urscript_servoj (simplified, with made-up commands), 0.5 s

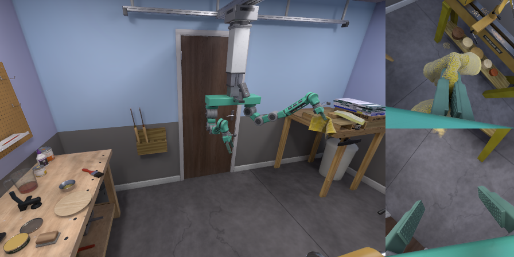R joints 6 0 87 39 141 150 -113, 540 -207 1239, 22 33 -92, 84 -54 1, 104. L joints 33 59 50 28 134 120 -36, 590 645 1469, 49 42 -77, 65 -76 0, 6. Torso joints 416. Base. Camera 1744 -778 1989, -90 17 -40, 18 98 0
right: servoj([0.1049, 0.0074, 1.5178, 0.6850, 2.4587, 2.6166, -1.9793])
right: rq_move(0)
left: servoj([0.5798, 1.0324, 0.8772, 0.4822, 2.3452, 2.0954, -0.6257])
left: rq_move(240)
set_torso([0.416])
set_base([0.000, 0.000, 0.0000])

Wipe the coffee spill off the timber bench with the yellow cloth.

right: servoj([0.1079, 0.0072, 1.5177, 0.6868, 2.4609, 2.6149, -1.9803])
left: servoj([0.5767, 1.0309, 0.8787, 0.4820, 2.3392, 2.0976, -0.6222])
left: rq_move(242)
set_base([-0.033, 0.104, 0.1950])
